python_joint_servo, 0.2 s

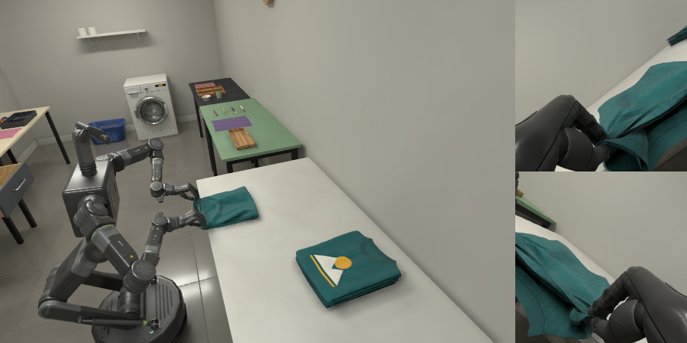R joints 50 51 -78 133 -21 -65 82, 469 -112 844, 60 15 -78, 76 19 62, 0, tips 14 34 123, 24 45 124, 5 47 126, -13 47 122, -28 49 109. L joints 90 42 -123 133 -17 -84 112, 472 111 848, 62 -9 -78, -77 12 -63, 0, tips 14 -37 124, 17 -51 125, 4 -48 125, -13 -47 122, -28 -49 110. Torso joints 223. Base. Camera 438 -1377 1817, 23 84 -50, 95 -30 -7
right.servo_j([0.869, 0.898, -1.356, 2.316, -0.369, -1.134, 1.438])
right.gripper.move(0.000)
right.move_thumb(0.014, 0.034, 0.123)
right.move_index(0.024, 0.045, 0.124)
right.move_middle(0.005, 0.047, 0.126)
right.move_ring(-0.013, 0.047, 0.122)
right.move_little(-0.028, 0.049, 0.109)
left.servo_j([1.578, 0.736, -2.147, 2.315, -0.300, -1.466, 1.958])
left.gripper.move(0.000)
left.move_thumb(0.014, -0.037, 0.124)
left.move_index(0.017, -0.051, 0.125)
left.move_middle(0.004, -0.048, 0.125)
left.move_ring(-0.013, -0.047, 0.122)
left.move_little(-0.028, -0.049, 0.110)
torso.move(0.223)
base.move(0.000, 0.000, 0.000)

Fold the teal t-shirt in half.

right.servo_j([0.838, 0.903, -1.363, 2.318, -0.428, -1.131, 1.459])
right.move_thumb(0.017, 0.052, 0.118)
right.move_index(0.020, 0.037, 0.120)
right.move_middle(0.005, 0.041, 0.122)
right.move_little(-0.027, 0.049, 0.109)
left.servo_j([1.561, 0.755, -2.169, 2.324, -0.357, -1.458, 1.963])
left.move_thumb(0.017, -0.055, 0.116)
left.move_index(0.019, -0.037, 0.120)
left.move_middle(0.005, -0.043, 0.122)
left.move_little(-0.028, -0.050, 0.110)
